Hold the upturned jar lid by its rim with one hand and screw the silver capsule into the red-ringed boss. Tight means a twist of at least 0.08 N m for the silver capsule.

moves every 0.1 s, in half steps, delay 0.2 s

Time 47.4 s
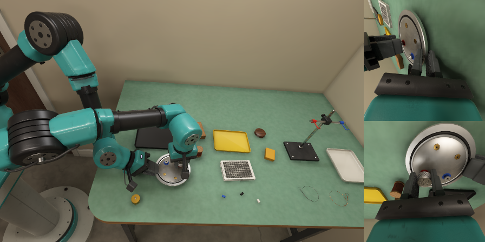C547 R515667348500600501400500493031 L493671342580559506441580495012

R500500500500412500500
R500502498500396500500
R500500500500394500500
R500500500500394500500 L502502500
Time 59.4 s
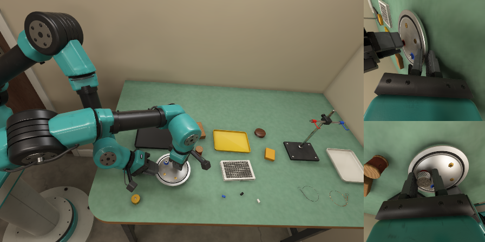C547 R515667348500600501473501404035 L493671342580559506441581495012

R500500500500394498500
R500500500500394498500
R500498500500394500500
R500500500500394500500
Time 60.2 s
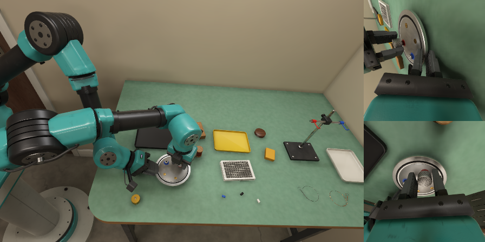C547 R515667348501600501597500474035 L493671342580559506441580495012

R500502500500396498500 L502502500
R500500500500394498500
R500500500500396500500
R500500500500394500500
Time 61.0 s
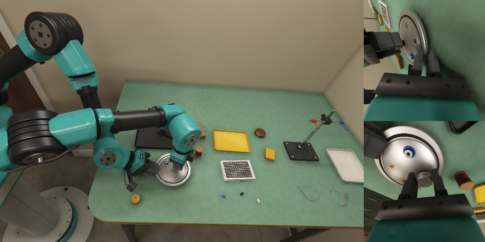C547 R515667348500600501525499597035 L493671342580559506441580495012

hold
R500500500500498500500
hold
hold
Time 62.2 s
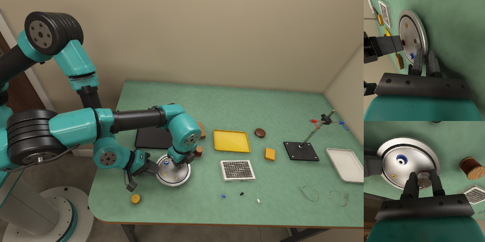C547 R515667348501600501585499552029 L493671341580559506441580496012

R498500498500606502500
R498500500500606502500 L502502502
R498500500500606502500
R498500500500606502500
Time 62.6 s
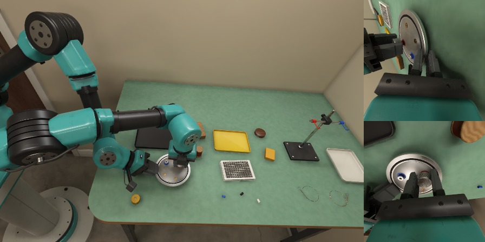C547 R516667348501600501597499476029 L493671341580559506441581496012

R496500500500604504500
R496500500500606504500
R496500500500604502500
R496500500500606502500
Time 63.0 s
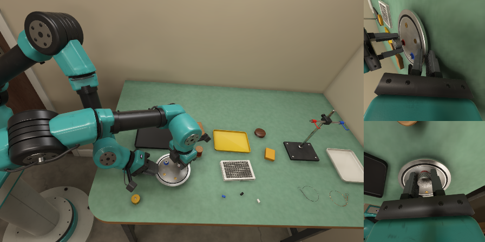C547 R516667348501600501551500414029 L493671341580559506441580495012

R496500500500606502500
R498502500500606502500
R498502502502606502500
R498502502502604502500 L504504500
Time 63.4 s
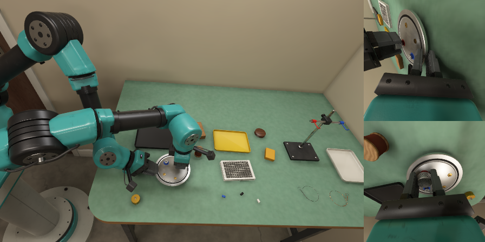C547 R516667348501600500474501403029 L493671342580560506441580495012

R496500502500606502500
R498500502500606502500 L502502500
R498500502500604502500
R498500500500606502500
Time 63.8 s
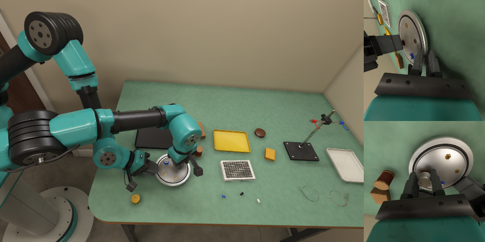C547 R515667348500600501413501450029 L493671342580559507441581495012

R498500500500600500510
R498500500500534500506
R500500500500452500500
R502500500500406500500 L502504500500500500505
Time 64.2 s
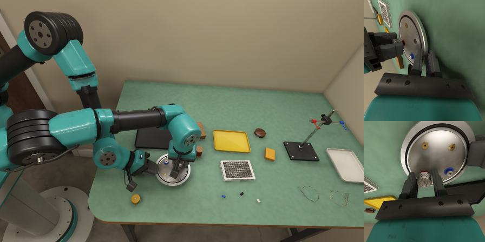C547 R515667348500600501400500506035 L493671342580559506441580495012

R500500500500394500500
R500500500500394500500 L502502500
R500500500500394500500
R500500500500394500500
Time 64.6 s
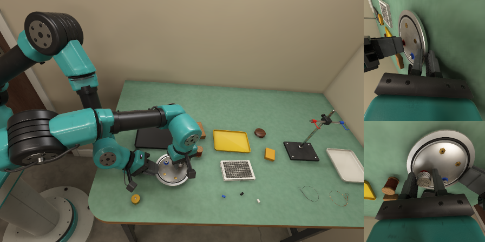C547 R515667348500600501422501437035 L493671342580559507441581495012

R500500500500394500500
R500502500500394500500
R500502500500394500500
R500500500500394498500
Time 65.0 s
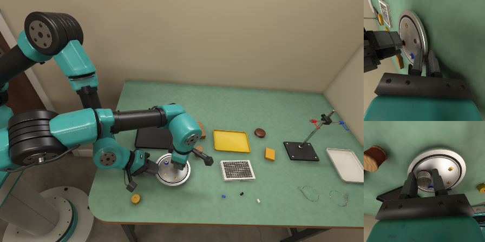C547 R515667348500600501490501400035 L493671342580559507441581495012

R500500500500396498500
R500500500500396500500
R500500500500396500500 L502504500
R500500500500396500500
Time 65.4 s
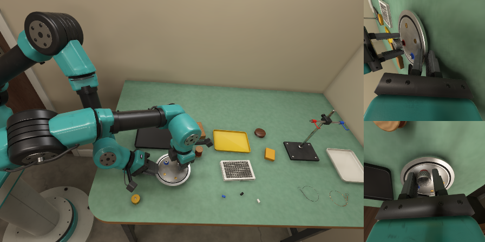C547 R515667348500600500564500423035 L493671342580559507441581495012

R502500500500394500500 L502502500
R502500500500394500500
R500500500500396500500
R500500500500394498500
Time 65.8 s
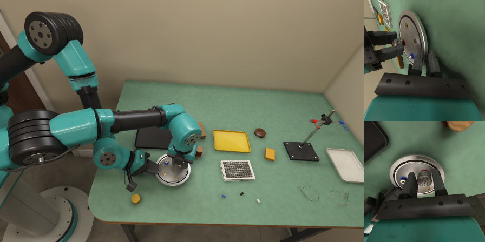C547 R515667348500600500600500491035 L493671342580559507441581495012

R500500500502394498500
R500500500500396500500
R500500500500394500500 L502504500
R500500500500396500500
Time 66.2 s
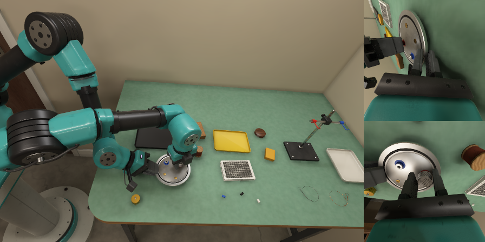C547 R515667348500600501576499565035 L493671342580559507441581495012

R500500500500394498500
R500500500500394498500 L502502500
R500500500500422500500
R500500500500466500500
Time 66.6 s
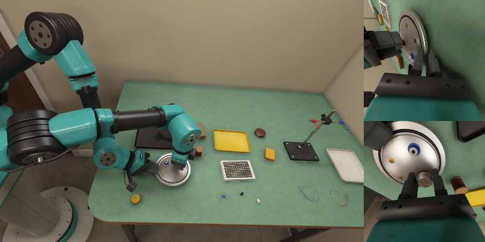C547 R515667348501600501507499600035 L493671342580559507441581495012

hold
hold
R502500500500508500492
R500500500500544500500
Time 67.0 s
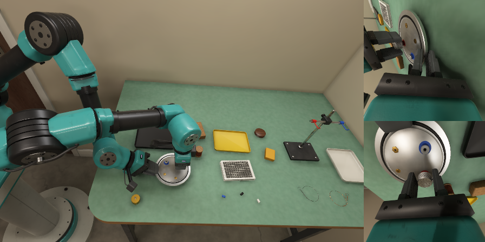C547 R515667348501600501492499600035 L493671342580559507441581495012

R500500500502584502500
R500500500502602502496
R500500498500606502500 L502504502
R500500498500606500500
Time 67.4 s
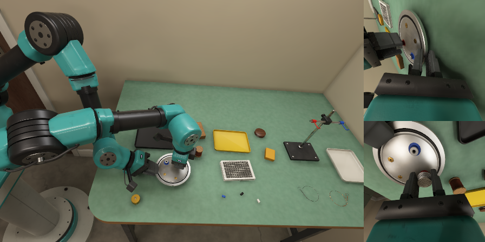C547 R515667348500600501542499591029 L493671342580559506441581496012

R500502498500606500500
R498502500500604502500 L500502500
R498502500500606502500
R498500500500606502500
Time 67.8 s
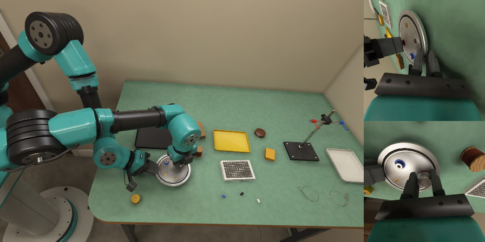C547 R515667348501600501594499534029 L493671342580559506441581496012

R498500498502604502500
R498502498502604502500
R498502498500604502500
R498500500500606502500
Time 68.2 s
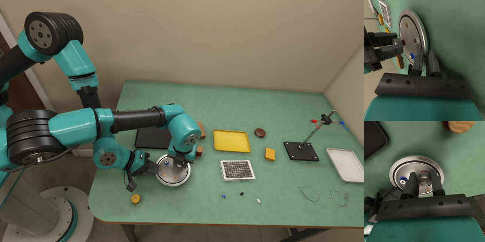C547 R516667348501600501591499458029 L493671341580559506441581496012

R498500500500604502500
R498502500500606502500
R496500500502606502500
R496500500502606502500
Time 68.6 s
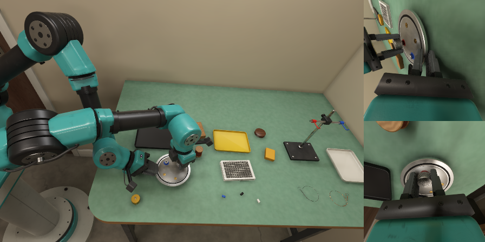C547 R516667348502600500534500406029 L493671341580559506441581495012

R498502502502604502500
R498502502500604502500
R498500502500606502500 L504504502
R498500502502606500500
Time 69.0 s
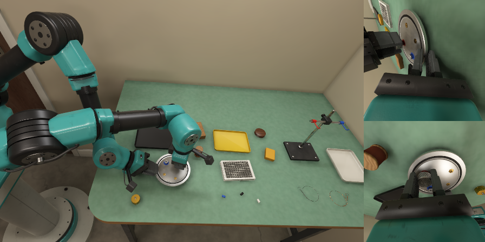C547 R516667348501600500457501410029 L493671341580559507441581495012

R498500502502604500500
R498502502502604502500 L502502500
R498502502502604502500
R498500502500598500510
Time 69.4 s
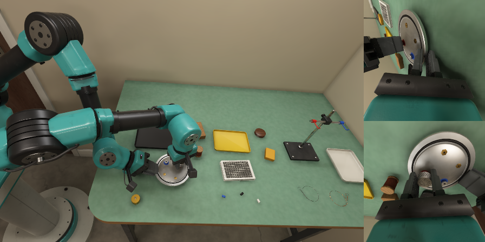C547 R515667348501600500405501468029 L493671342580559507441581495012

R498500502500532500506
R500500502500452500500
R500500500500406500500
R498500500500394500500
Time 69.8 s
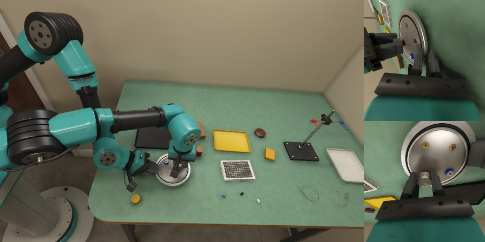C547 R515667348501600500400501491029 L493671342580559507441581495012

R498500500500392500500 L502504500
R500500500500392500500
R500502500500392500500
R500502500500394500500 L502502500
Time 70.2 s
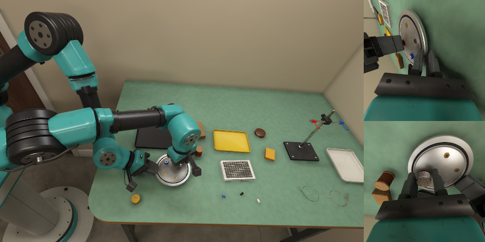C547 R515667348501600501437501423035 L493671342580559507441581495012

R500500500500394500500
R500500500500396498500
R502500500500396498500
R502500500498394500500
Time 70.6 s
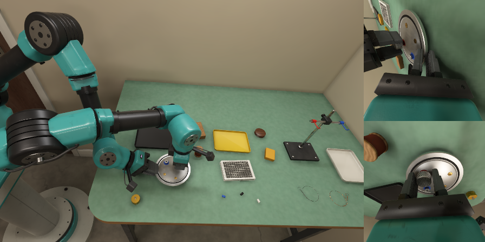C547 R515667348501600501511501401035 L493671342580559507441581495012

R500500500498394500500 L502504500
R500498500500396498500
R500500500500396498500
R500502500500394500500 L502502500
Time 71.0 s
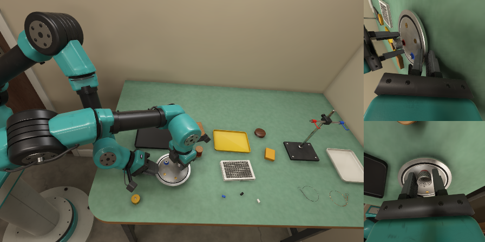C547 R515667348501600501578500438035 L493671342580559507441581495012

R500500500500394500500
R500500500500396500500
R500500500498396498500
R500500500500394498500
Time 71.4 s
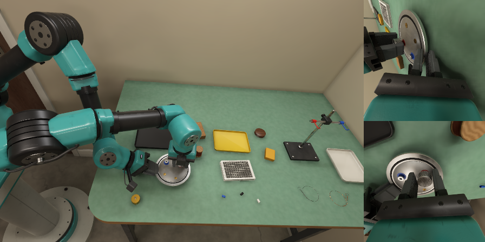C547 R515667348500600501599499512035 L493671342580559507441581495012

R500498500500394500500
R500500500500396500500 L502504500
R500502502500394498500
R500500500500394498500
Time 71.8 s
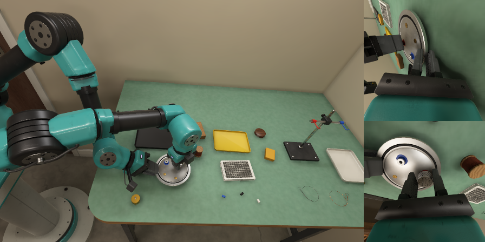C547 R515667348500600501561499579035 L493671342580559507441581495012

R500500500500396498500 L502502500
R502500500500424500500
R500500500500466500500
R500500500500492500500
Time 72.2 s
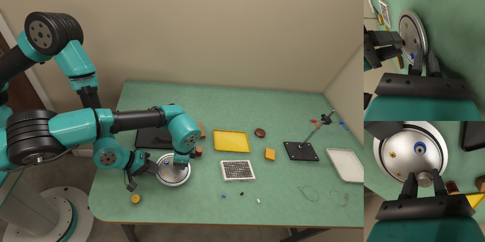C547 R515667348500600501495499600035 L493671342580559507441581495012

hold
R500502500500500500492
R500500500500528500500
R500500500500570500500 L500504500
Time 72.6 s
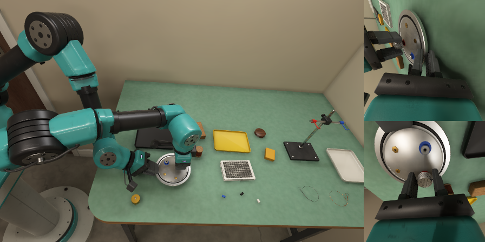C547 R515667348500600501491499600035 L493671342580559507441581495012

R500500500500596502496
R500500498500606502500
R500500498498606502500
R500500498498606502500 L500502502
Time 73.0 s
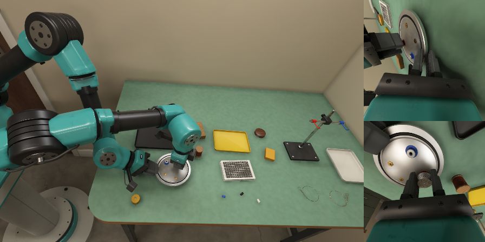C547 R515667348500600501551499586029 L493671342581559506441581496012

R500500500500606502500
R500500498500606502500
R498500498500606502500
R498500498500606502500 L502504500
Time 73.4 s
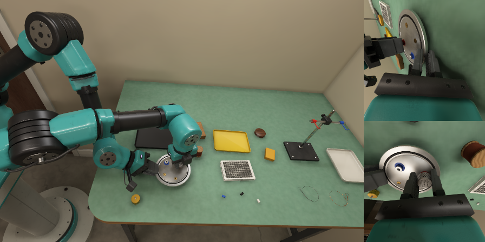C547 R516667348500600501597499524029 L493671341581559506441581496012

R498500500500606502500
R496500500500604504500 L502502502
R496500500500604504500
R496502500500606504500
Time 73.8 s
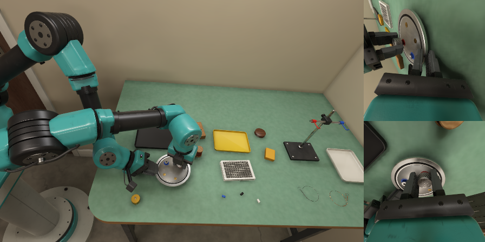C547 R516667348501600501585500447029 L493671341580559506441581495012

R496502500500604502500
R496502500500604502500 L504502500
R496502502500604504500
R496502502502606504500
